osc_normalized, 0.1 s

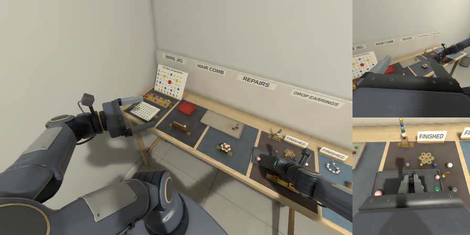R 590 -80 25, 69 25 -67, 34 -94 0, 13. L 185 367 320, 95 -30 -11, -31 -94 -12, 110. Base. Camera 28 57 644, 48 49 -73, 71 -70 0

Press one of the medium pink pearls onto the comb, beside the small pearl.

[-0.021, 0.057, 0.071, 0.002, 0.000, 0.054, 1.00, 0.000, 0.000, 0.000, 0.000, 0.000, 0.000, -1.00, 0.000, 0.000, 0.000]
